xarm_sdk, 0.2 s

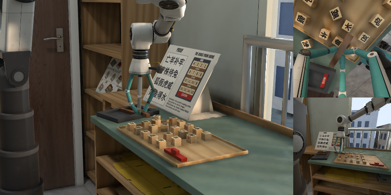R 441 -94 852, 1 5 -100, -100 2 -1, 13, tips 0 -19 200, 6 6 199, -9 7 199. Base. Camera -399 -1488 1267, 52 83 -22, 85 -53 0
arm.set_servo_cartesian([441.3, -94.1, 851.6, -179.5, 2.9, -91.3])
arm.set_gripper_position(62)
arm.move_thumb(0.0, -18.6, 199.6)
arm.move_index(6.0, 6.3, 199.2)
arm.move_middle(-9.0, 6.6, 198.6)
base.move(0.0, 0.0, 0.0)

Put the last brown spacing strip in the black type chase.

arm.set_servo_cartesian([447.0, -14.7, 850.1, -178.9, 4.3, -87.3])
arm.set_gripper_position(0)
arm.move_thumb(0.0, -12.8, 198.0)
arm.move_index(4.4, 0.8, 198.1)
arm.move_middle(-8.0, 3.7, 197.8)
base.move(0.0, -0.2, 0.0)
